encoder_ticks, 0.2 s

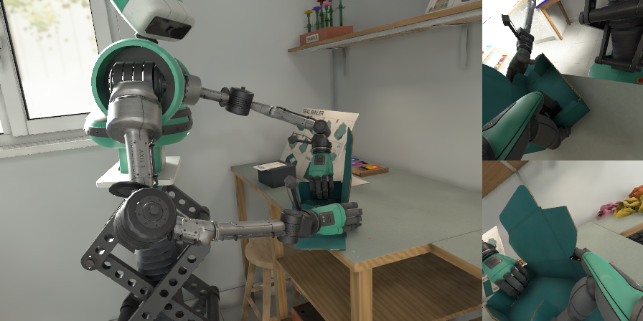R joints 0 39 -26 97 127 -13 -25, 472 -111 42, 21 91 -35, 98 -19 9, 96, tips 15 -27 114, 21 122 113, 4 124 113, -13 123 110, -29 119 91. L joints 76 26 -95 64 111 -66 -86, 504 85 22, 6 13 -99, 42 90 14, 3, tips 16 -37 124, 20 -56 124, 4 -54 121, -13 -55 121, -28 -56 109. Torso joints 287. Base. Camera 180 -1002 422, 7 97 -23, 99 -9 -9
2052,2491,1749,3152,3497,1897,1769,96,15,-27,114,21,122,113,4,124,113,-13,123,110,-29,119,91,2918,2345,967,2773,3314,1294,1065,3,16,-37,124,20,-56,124,4,-54,121,-13,-55,121,-28,-56,109,287,0,0,2048

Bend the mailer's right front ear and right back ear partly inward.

2068,2541,1694,3180,3473,1958,1800,96,15,-35,108,21,129,108,4,129,109,-13,129,106,-30,122,86,2908,2335,965,2756,3313,1299,1058,0,18,-69,108,20,-45,120,5,-44,116,-13,-55,121,-28,-56,109,287,0,0,2048
